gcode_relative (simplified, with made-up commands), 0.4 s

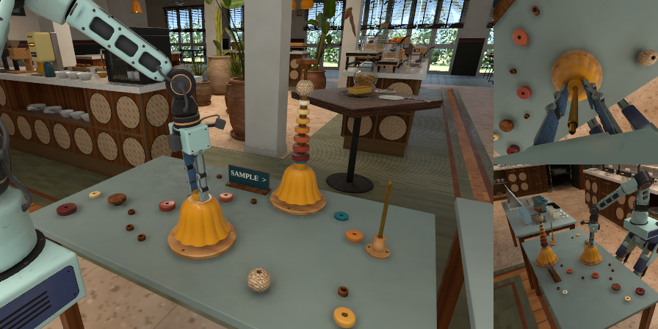R 481 -29 153, 9 -4 -100, -41 -91 0, 37. Base. Camera -106 -493 524, 81 44 -38, 48 -88 0

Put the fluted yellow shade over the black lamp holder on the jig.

G91 G1 X-0.9 Y0.1 Z-1.3 A0.0 B0.0 C0.0 S52.1
